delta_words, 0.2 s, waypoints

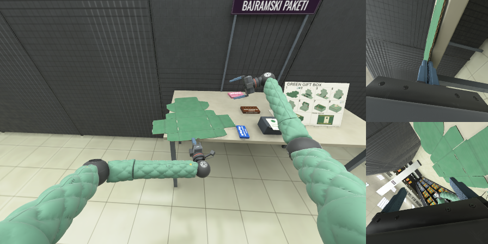R 345 412 864, -93 36 7, 31 87 -38, 110. L 65 638 605, -16 0 99, 0 100 0, 2. Base. Camera 643, 0 63 78, 100 0 0

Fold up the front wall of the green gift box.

R right 1 down 1 tipaway 0 L left 3 up 6 near 4 tipaway 0 close 2 B500500500
